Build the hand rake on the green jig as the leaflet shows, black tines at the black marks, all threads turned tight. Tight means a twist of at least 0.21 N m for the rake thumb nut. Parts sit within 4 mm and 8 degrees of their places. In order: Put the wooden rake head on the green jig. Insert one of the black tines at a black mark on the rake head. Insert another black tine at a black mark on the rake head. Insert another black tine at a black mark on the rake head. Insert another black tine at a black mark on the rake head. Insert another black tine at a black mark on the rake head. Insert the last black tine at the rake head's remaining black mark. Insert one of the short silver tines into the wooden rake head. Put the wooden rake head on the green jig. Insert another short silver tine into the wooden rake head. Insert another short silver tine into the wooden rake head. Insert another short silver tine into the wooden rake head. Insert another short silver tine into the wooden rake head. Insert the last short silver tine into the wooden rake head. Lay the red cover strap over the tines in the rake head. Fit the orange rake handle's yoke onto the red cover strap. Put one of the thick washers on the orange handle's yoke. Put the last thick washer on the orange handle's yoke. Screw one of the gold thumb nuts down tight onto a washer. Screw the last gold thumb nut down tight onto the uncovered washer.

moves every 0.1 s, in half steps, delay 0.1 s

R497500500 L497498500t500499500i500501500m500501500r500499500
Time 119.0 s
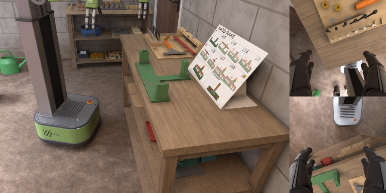C532 R431593589500600500516500599126t518426647i518574647m482574647r482426647e358557592 L502602692500600500484500401126t518574647i518426647m482426647r482574647e426554690

R503512500500502500500 L495498506500502500500t500494500i500506500m500506500r500494500
R512530501500508500500 L491500516500506500500t500488500i500512500m500512500r500488500
R522548501500512500500 L475500534500510500500t500489500i500512500m500512500r500488500
R526558502500512500500 L457500553500516500500t500491500i500511500m500511500r500489500
R526562502501514498500e520544500 L440500570500520500500t500494500i500511500m500511500r500489500e476508512
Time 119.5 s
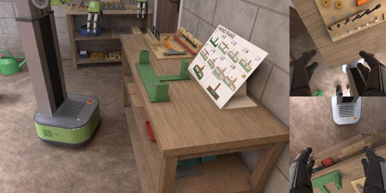C532 R434600590499600500522500598126t518426647i518574647m482574647r482426647e361562592 L498602697500600500479500402108t518562647i518438647m482438647r482562647e424555692

R525562503500514497500e510522500 L428500579500524500500t500495500i500511500m500511500r500489500e446524523
R525562503500514497500 L422500584500524500500t500495500i500511500m500511500r500489500
R525562503500514497500 L421500586500526500500t500493500i500511500m500511500r500489500
R526562499501516498500 L425500584502526501500t500492500i500511500m500511500r500489500
R524564490500514500500 L427502583502526501500t500491500i500512500m500512500r500488500e454500516
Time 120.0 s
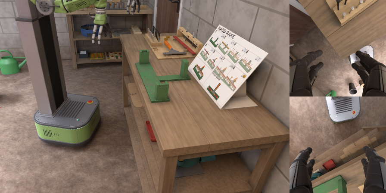C532 R441617590500600500534500594126t518426647i518574647m482574647r482426647e366570592 L480602718501600500458500409083t518553647i518454647m482454647r482546647e410561697

R517560473500514500500e508516499 L426502585500524503500t500491500i500505500m500505500r500495500e458494514
R505556449500516497500 L423502585500524503500t500491500i500505500m500505500r500495500e461494513
R496552430500520497500e494510498 L424500581502524501500t500492500i500503500m500503500r500497500e466500513
R493554418498520499500 L428500579502524501500t500496500e472502512
R492554413498520499500e504506495 L440498565502520501500t500495500e480498510
